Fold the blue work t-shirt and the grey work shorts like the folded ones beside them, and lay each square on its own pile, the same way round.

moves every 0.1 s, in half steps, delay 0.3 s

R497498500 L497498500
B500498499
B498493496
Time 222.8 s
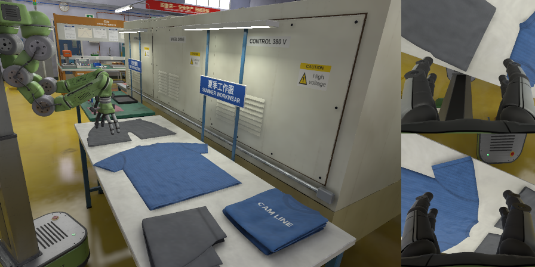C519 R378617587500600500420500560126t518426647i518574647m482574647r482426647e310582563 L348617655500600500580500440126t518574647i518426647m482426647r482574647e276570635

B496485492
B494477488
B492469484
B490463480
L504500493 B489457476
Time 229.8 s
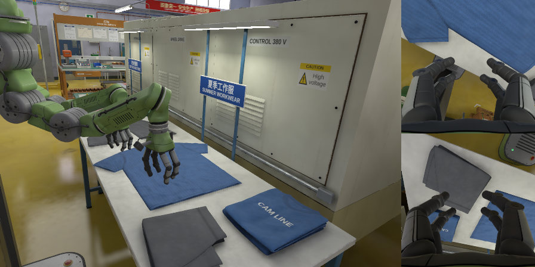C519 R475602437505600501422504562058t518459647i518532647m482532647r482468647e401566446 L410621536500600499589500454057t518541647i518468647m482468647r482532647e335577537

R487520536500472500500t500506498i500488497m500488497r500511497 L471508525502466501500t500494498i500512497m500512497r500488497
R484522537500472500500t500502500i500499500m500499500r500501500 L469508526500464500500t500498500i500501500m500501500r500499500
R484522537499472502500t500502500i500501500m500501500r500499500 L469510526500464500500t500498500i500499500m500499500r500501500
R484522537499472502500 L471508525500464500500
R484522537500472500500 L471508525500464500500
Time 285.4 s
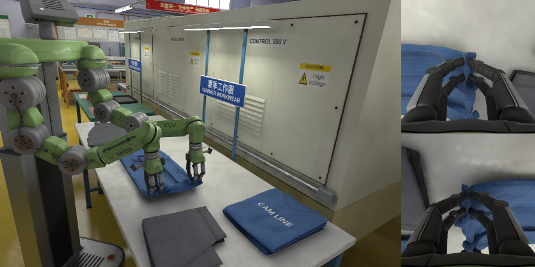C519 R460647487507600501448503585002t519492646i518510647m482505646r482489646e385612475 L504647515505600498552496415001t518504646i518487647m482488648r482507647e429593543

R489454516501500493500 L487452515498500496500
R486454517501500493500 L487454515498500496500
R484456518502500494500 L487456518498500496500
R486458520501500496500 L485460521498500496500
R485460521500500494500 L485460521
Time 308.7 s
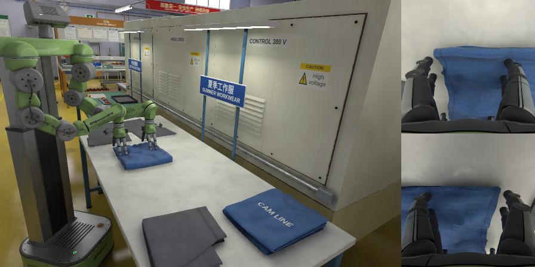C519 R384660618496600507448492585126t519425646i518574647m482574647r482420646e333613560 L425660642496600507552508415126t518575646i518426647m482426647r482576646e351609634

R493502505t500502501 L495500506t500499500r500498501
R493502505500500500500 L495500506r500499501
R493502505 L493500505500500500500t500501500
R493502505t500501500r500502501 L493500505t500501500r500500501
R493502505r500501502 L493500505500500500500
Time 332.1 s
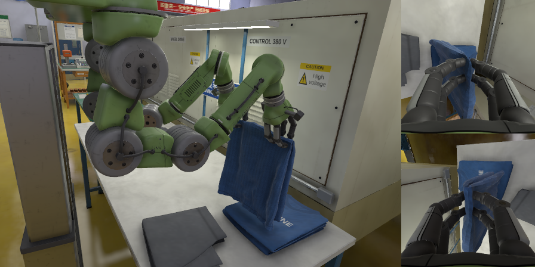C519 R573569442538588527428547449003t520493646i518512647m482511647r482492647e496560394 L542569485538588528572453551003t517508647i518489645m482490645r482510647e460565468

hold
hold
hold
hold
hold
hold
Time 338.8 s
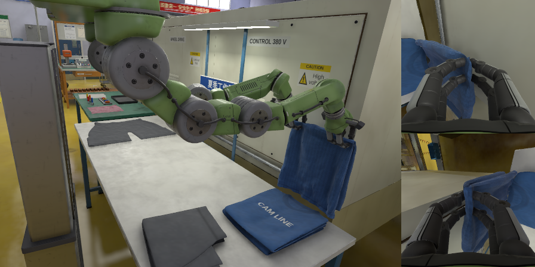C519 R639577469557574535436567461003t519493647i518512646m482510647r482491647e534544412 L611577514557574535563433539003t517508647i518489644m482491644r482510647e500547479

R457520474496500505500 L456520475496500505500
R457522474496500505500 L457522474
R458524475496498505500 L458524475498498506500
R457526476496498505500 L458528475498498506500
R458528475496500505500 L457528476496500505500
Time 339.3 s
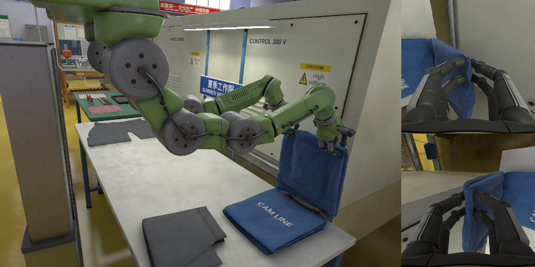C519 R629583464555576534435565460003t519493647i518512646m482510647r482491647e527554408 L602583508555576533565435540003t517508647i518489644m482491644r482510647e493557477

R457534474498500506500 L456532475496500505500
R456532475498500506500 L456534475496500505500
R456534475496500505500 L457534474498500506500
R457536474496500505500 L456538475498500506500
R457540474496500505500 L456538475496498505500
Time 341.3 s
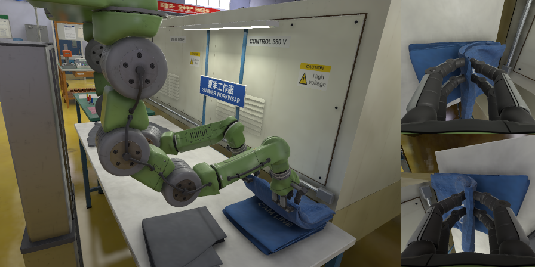C519 R586627438541588525425548454003t519493647i518512646m482510647r482492647e491582389 L559627482541588525575452546003t517508647i518489645m482490645r482510647e457586467

R476526488497500503500 L476528488
R490508494
hold
hold
hold
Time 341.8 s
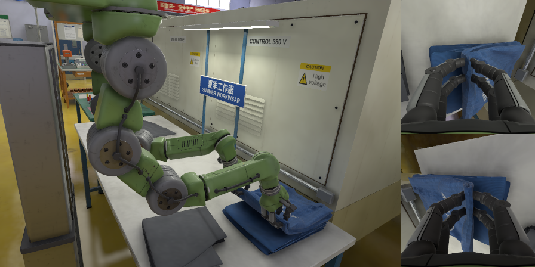C519 R577638433538590523424544453003t519493646i518512647m482510647r482492647e484585385 L550638477538590523577456547003t517508647i518489645m482490645r482510647e450589466

hold
R499498502
L498498499
hold
hold
hold
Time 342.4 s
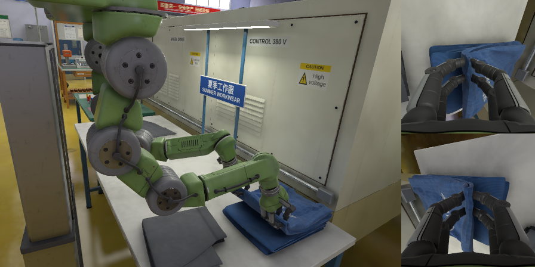C519 R577639432538590523423544453003t519493646i518512647m482510647r482492647e484585385 L550639477537590523577456547003t517508647i518489645m482490645r482510647e450589466

R498498499
R494504498 L494504498
R485514493501500498500 L485514493501500498500
R479522487503500497500 L478522489503500497500
R476524485 L475526486501500496500
R475524486501500496500 L478524486501498496500
R476526488501500496500 L478526486
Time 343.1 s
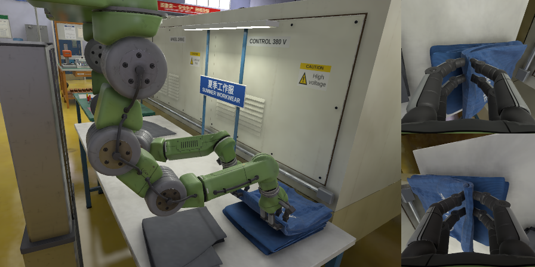C519 R576640432538590523424544453003t519493646i518512647m482510647r482492647e482586385 L549640476538590523577456547003t517508647i518489645m482490645r482510647e449590466

R478526486503498497500 L476526488503500497500
R479524487503498497500 L476526488
R481520489 L481520489500500497500
hold
hold
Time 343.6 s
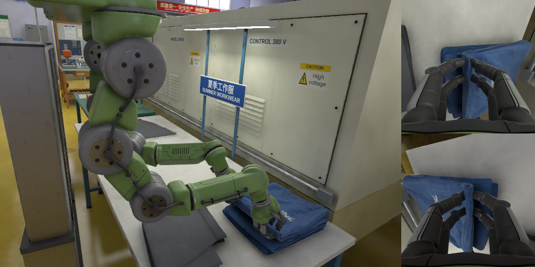C519 R571647429541588525425548454003t519493647i518512647m482510647r482492647e475588381 L544647473541588525575452546003t517508647i518489645m482490645r482510647e442592466

R497500500
hold
hold
hold
hold
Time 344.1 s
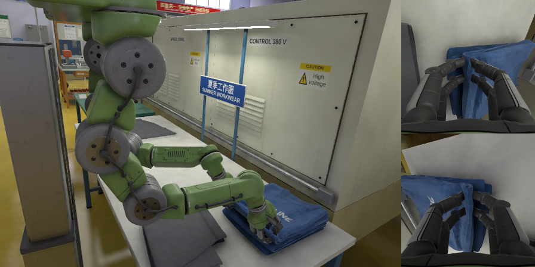C519 R569649427541587526426549454003t519493647i518512647m482510647r482492647e472588380 L542649472542587525574451546004t517508647i518489645m482490645r482510647e439593466

hold
R498498499499500502500t499518489i500470483m500470482r500530481 L497500500500500503500t501480488i500527486m500524486r500472483
R498496499497500503500t499491499i500499497m500499497r500500497 L497498500499500504500t501507498i500499499m500497499r500501497
R498496499497500503500t499467501i500528501m500530500r500469500 L497496500496500505500t501529501i500471502m500469503r500530501
R497496500497500503500t499461500i500537500m500538499r500460499 Lt501535500i500463501m500462502r500538500
R497496500497500503500t500464499i500539500m500540499r500459499 L498496499497500503500t501536499i500461500m500462500r500541499
R497496500497500503500t500484499i500520499m500520499r500479499 L498496499t500518498i500481499m500481499r500520499
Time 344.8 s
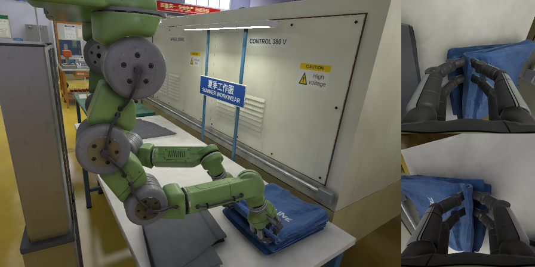C519 R569649427540588525425547454005t519491646i518511646m482511647r482491647e473588380 L541649472541588525575452546006t518510647i518489645m482489645r482511646e439593466

R498496499t500496500i500506500m500506500r500493500 L498496499499500502500t500506499i500494499m500494499r500506499
R496496499499500502500m500499500r500501500 L498496499497500503500i500501500m500501500
R496496499499500504500 L497496497
R496496499i500499500 L496496499499500502500
R497496497499500502500 L496498499500500503500
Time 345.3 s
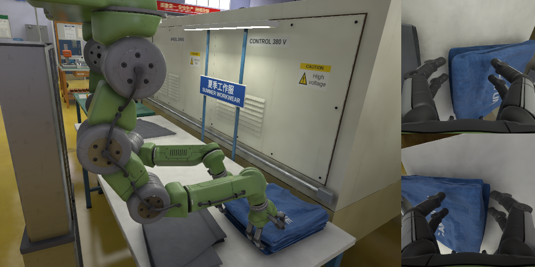C519 R568649427538590523424544453083t518451646i518549646m482550646r482450646e474588381 L541649471538590523576455547083t518549646i518450646m482450646r482550646e440592466

R494498498499500502500 L494498498
R494498498499500502500 L494498498499500502500
R494498498497500503500 L494496498497500503500
R494496498 L494496498
R494494498499500502500 L493496496499500502500
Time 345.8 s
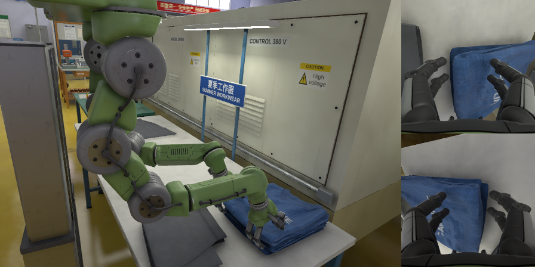C519 R568648427536591522423542452080t518452647i518548647m482548646r482452646e475588381 L540649471536591522577458547081t518548646i518452646m482452646r482549646e441592466

R493494496499500502500 L491496495497500503500
R490494494497500503500 L490494494
R487492494496500505500 L488490495497500503500
R485488493498500506500 L485486493497500503500
R484482491499500504500 L485484493496500505500
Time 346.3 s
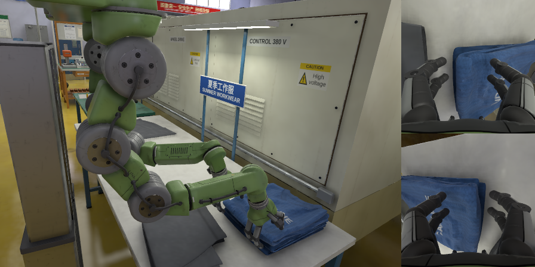C519 R566648426534592521422540452080t518452647i518548647m482548646r482452646e475587381 L539648470534592520578461548081t518548646i518452646m482452646r482549646e441592466

R488480492497500503500 L488482492498500506500
R491478495497500503500 L491476495
R496472499497500503500 L494470498497500503500
R499464502497500503500 L499466502497500503500
R505454504497500503500 L505456504
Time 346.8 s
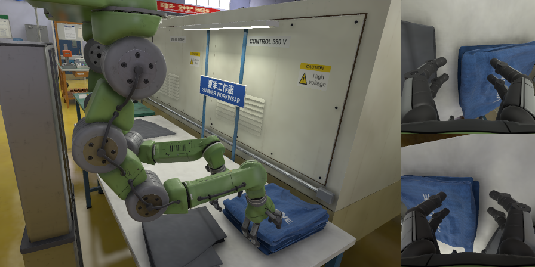C519 R563644424530593519421536451080t518452647i518548647m482548646r482452646e473586380 L536645468530594518580465549081t518548646i518452646m482452646r482549646e440591466

R506446505 L506446505500500503500
R510436506499500502500 L509436508
R513428509499500502500e528472513 L513428509497500503500e518492500
R516422511 L516422511
R518422513499500502500 L520422514
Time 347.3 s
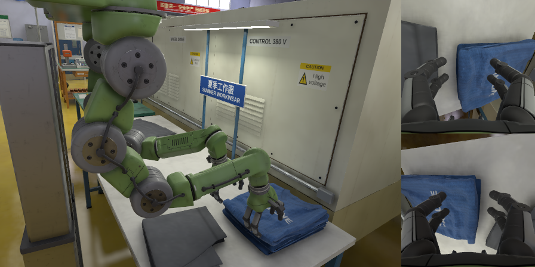C519 R564634424528594517420533450080t518452647i518548647m482548646r482452646e476584382 L536634469528594517581467549081t518548646i518452646m482452646r482549646e443590466

R511448509 L513450509
L503482503
R497498500
R498498499500500500500
hold
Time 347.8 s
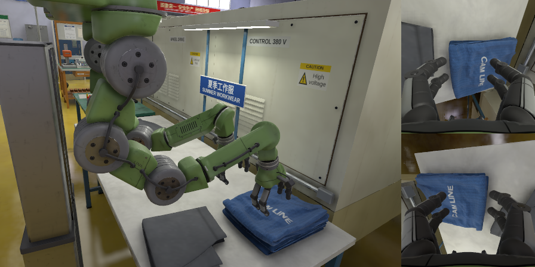C519 R568617427527595516419532450080t518452647i518548647m482548646r482452646e483578385 L541617471527595516581469549081t518548646i518452646m482452646r482549646e452585466

hold
hold
R499500502
R499500502 L499500502
hold
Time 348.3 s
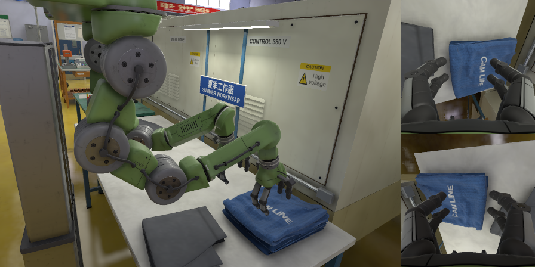C519 R568616427527595516419531450080t518452647i518548647m482548646r482452646e483578385 L540617471527595516581469549081t518548646i518452646m482452646r482549646e452585466

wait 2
B500501500
B499503500
B498507500
B496512501
B495516501
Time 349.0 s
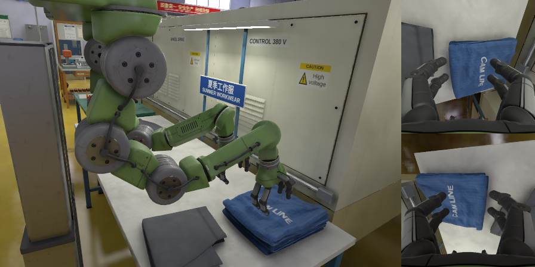C519 R568617427527595516419531450080t518452647i518548647m482548646r482452646e484578385 L541617471527595516581469549081t518548646i518452646m482452646r482549646e452585466

B494519501
R495498503 B493523501
L497500500 B492527501
B491531501
B490534501
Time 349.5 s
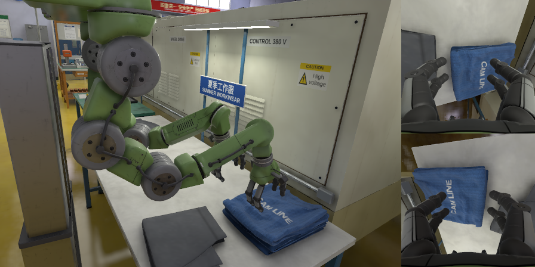C519 R563617432527595516419531450080t518452647i518548647m482548646r482452646e479578390 L536617476527595516581469550081t518548646i518452646m482452646r482549646e447585471

B489537502
B488540502
B487544502
B486548502
B485551502
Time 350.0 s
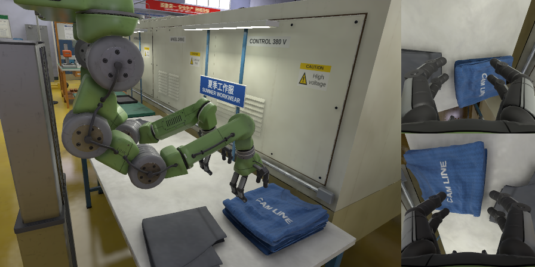C519 R552617445526595516419531450080t518452647i518548647m482548646r482452646e467578404 L524617490527595516581469550081t518548646i518452646m482452646r482549646e435585484

B484553502
B483555502
B483558503
B482561503
B481562503
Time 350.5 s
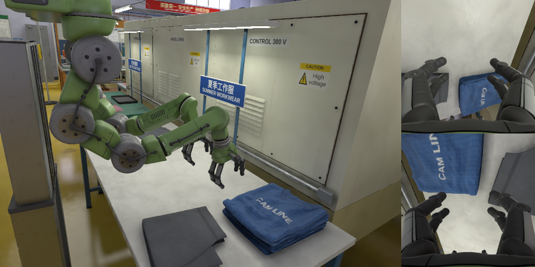C519 R533617466526595517420531449080t518452647i518548647m482548646r482452646e450578423 L506617510527595516580469551081t518548646i518452646m482452646r482549646e417585504

B480564503
B480566503
B480568503
B480569503
B479571503
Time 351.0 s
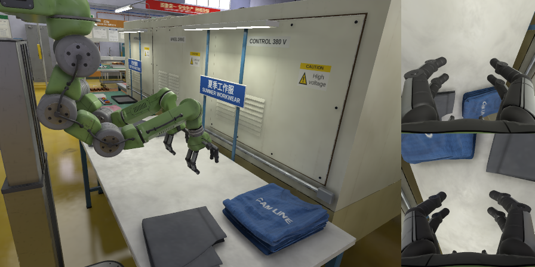C519 R510617492526595517420531448080t518452647i518548647m482548646r482452646e427578448 L482617536526595517580469551081t518548646i518452646m482452646r482549646e393585528

B478572503
B478573503
B478573503
B478573503
B478573503
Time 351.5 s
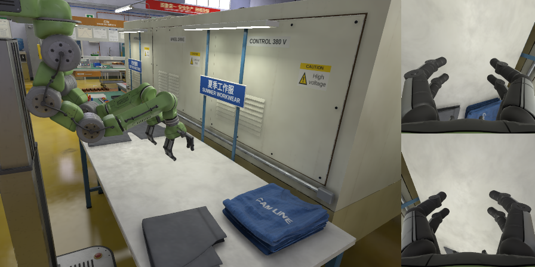C519 R483617521526595517421531447080t518452647i518548647m482548646r482452646e400578477 L455617565526595517579469552081t518548646i518452646m482452646r482549646e366585556

B478573503
B478574503
B478573503
B479572503
B479570503
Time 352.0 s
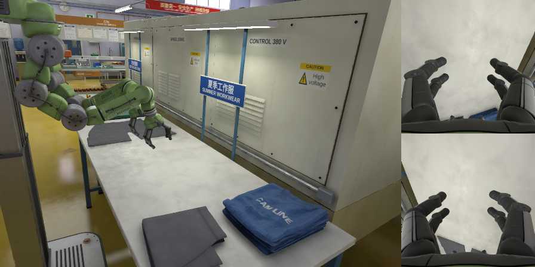C519 R455617552526595517421531447080t518452647i518548647m482548646r482452646e372578506 L425617595526595517579469553081t518548646i518452646m482452646r482549646e337585585

B479569503
B479569503
B480567503
B481565503
B481563503
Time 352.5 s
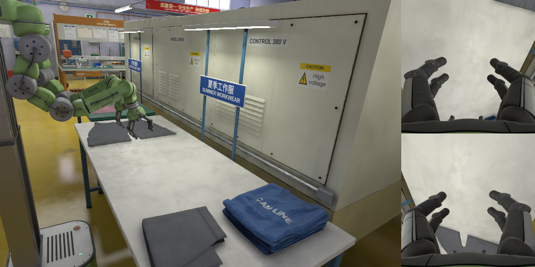C519 R426617581526595518422531446080t518452647i518548647m482548646r482452646e345578535 L397617624526595517578469554081t518548646i518452646m482452646r482549646e308585613

B481562503
B482559503
B483557502
B484554502
B485550502
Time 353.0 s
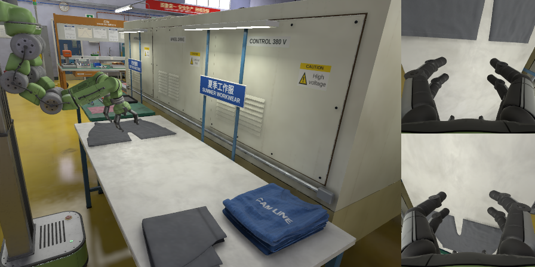C519 R400617608526595518423531445080t518452647i518548647m482548646r482452646e319578560 L370617650526595518577469555081t518548646i518452646m482452646r482549646e282585638

B486548502
B487545502
B487542502
B488538502
B490535501
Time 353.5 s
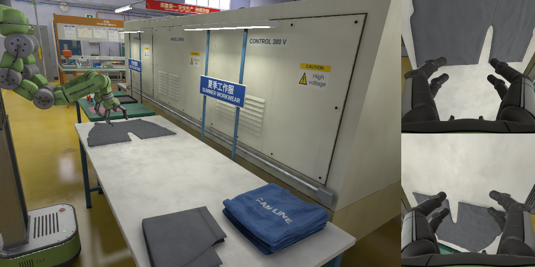C519 R379617629526595518423531444080t518452647i518548647m482548646r482452646e298578581 L348617671526595518577469556081t518548646i518452646m482452646r482549646e261585659

B491531501
B492527501
B493524502
B494520501
B495516501
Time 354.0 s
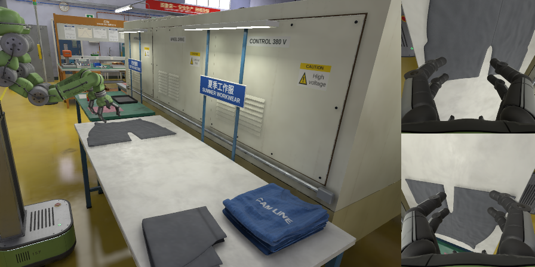C519 R364617644525595518423531444080t518452647i518548647m482548646r482452646e283578595 L333617686526595518577469556081t518548646i518452646m482452646r482549646e245585673

B496513500
B497509500
hold
hold
hold
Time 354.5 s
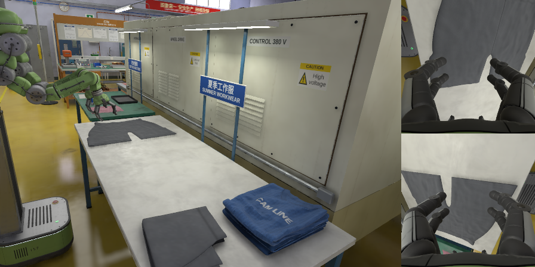C519 R356617652525595518424531443080t518452647i518548647m482548646r482452646e276578603 L325617694526595518576469556081t518548646i518452646m482452646r482549646e237585680

hold
R498508499e500510500 L498508499e500510500
R496524502e500526500 L496524502e500526500
R494540500e500540500 L496542502e500540500
R497550500e500546500 L497550500e499546502
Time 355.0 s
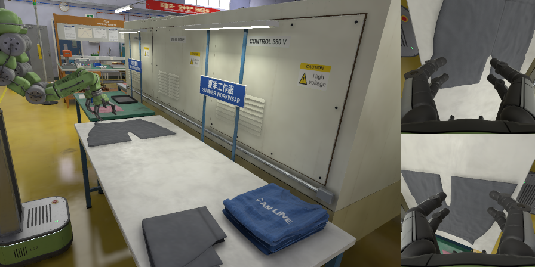C519 R356617652525595518424531443080t518452647i518548647m482548646r482452646e275578603 L325617694525595518577469556081t518548646i518452646m482452646r482549646e237585681

R498552499e500548500 L498552499e497548500
R500548500e502548501 L498548499e500548500
R498540499e502546501 L498540499e502546501
R497528500e503540503 L497528500e504540501
R497512500 L497512500
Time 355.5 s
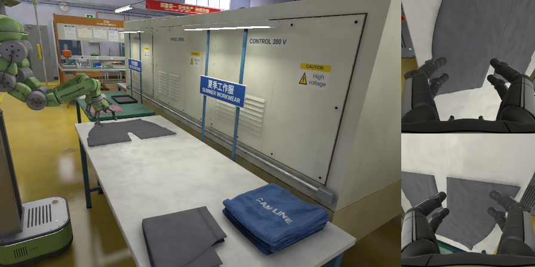C519 R355628652525595518424531443080t518452647i518548647m482548646r482452646e275588603 L324628694525595518576469556081t518548646i518452646m482452646r482549646e236595681

hold
hold
hold
hold
R474510491497502503500t500502500i500498500m500497500r500503500 L477510539499510504500t500498500i500503500m500503500r500496500
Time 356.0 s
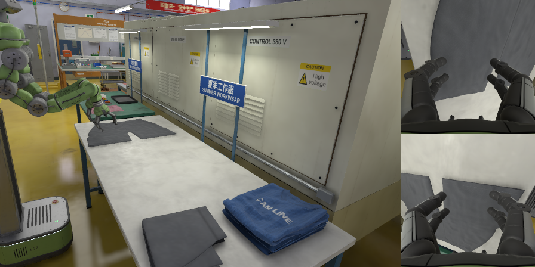C519 R356634652525595519424531444080t518452647i518548647m482548646r482452646e275595603 L325634694526595518576469556081t518548646i518452646m482452646r482549646e237603681

R452520482495506509500t500508500i500492500m500491500r500509500 L458520577497520510500t500492500i500509500m500509500r500491500
R442526479494506510500t500511500i500489500m500488500r500513500 L449526590497524513500t500489500i500512500m500512500r500487500
R445524482494506510500i500489500m500488500r500512500 L451526585497526513500i500512500m500512500r500487500
R450528481491506511500t500510500i500488500m500488500r500512500 L455528577497526513500t500490500i500512500m500512500r500488500
R456530484492506512500t500503500i500496500m500496500r500504500 L461528570498524511500t500498500i500504500m500504500r500496500
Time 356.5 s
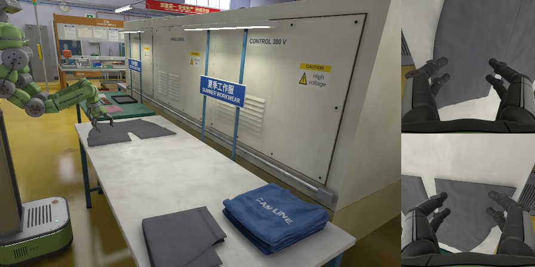C519 R349637649522596516421527445072t518456647i518544647m482544646r482457646e272596602 L319637704522596514583473549072t518544646i518456646m482456646r482544646e234603683

R461532485492506512500t500512498i500483497m500483497r500517497 L465530562498524511500t500488498i500517497m500517497r500484497
R465532483492506512500t500503500i500496500m500497500r500503500 L467530556497524513500t500497500i500503500m500503500r500497500
R469532484494506510500t500508499i500490498m500491499r500509499 L470532551498524514500t500496500
R472532487494506510500t500499501i500504501m500504502r500495502 L474532543498524511500
R476534488493506508500r500496501 L477534536498520509500
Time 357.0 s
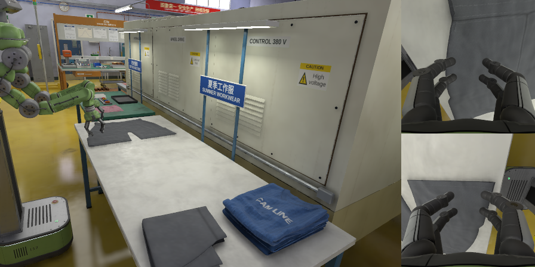C519 R337645645513599508416516448043t518470646i518528646m482527646r482473645e266597598 L309645723514599507594485529042t518531646i518473646m482473646r482527645e232603689

R481536489495506506500 L481534531498516506500
R484538489498506506500t500499500m500502500 L484536525496514505500
R487536491498504506500 L486536520496514505500
R492522493 L491522511
hold
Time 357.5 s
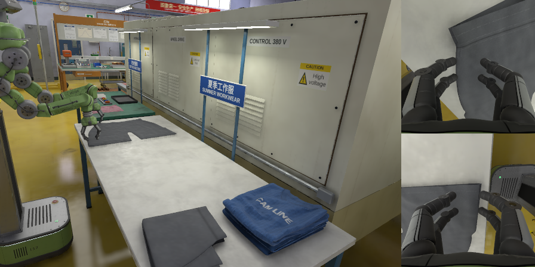C519 R331654642506600503412506452043t518471647i518529647m482528647r482471647e264598597 L303654733506600502599494512043t518530646i518471646m482471646r482529646e233602693

R498500499 L497500500500500500500
L498498499
L498498499
hold
hold
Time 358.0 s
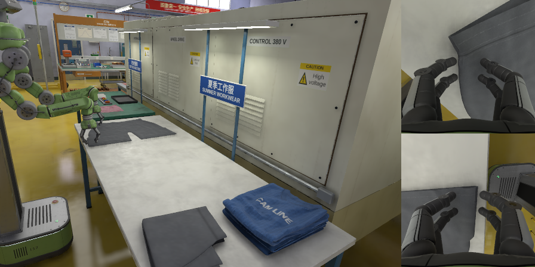C519 R330658641503600502412504453043t518470647i518529647m482529647r482471647e263599597 L302659736504600500600496507043t518530646i518471646m482471646r482529646e234603695

R497508500 L498508499
R496516502 L497516497
R497518503 L496518499
R497516503 L497516500
R497514500 L500514500
R498512499 L500510500
L498506499
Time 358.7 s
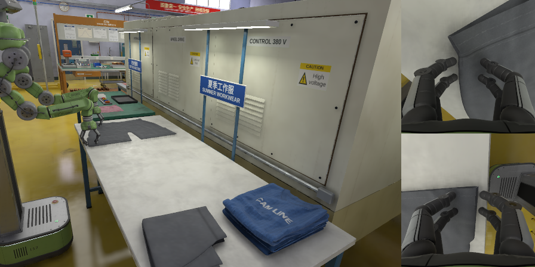C519 R329661641503600502412504453043t518470647i518529647m482529647r482471647e263600597 L301661735504600500600496507043t518530646i518471646m482471646r482529646e233603694

hold
Rm500501500
hold
Rt500503500i500498500m500498500r500503500 Lt500498500i500502500m500502500r500498500
R498504499500500497500t500505500i500495500m500496500r500505500 L498504499500500497500t500496500i500504500m500504500r500496500
